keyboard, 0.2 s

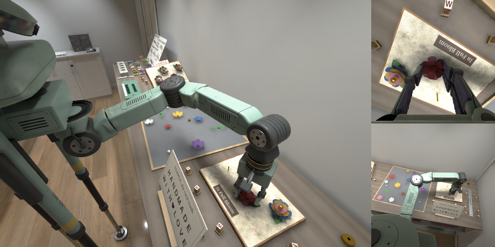R 175 493 301, 0 100 0, -78 0 62, 46. Base. Camera 1406, -2 58 81, 100 4 0

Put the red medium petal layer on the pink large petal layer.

> z8
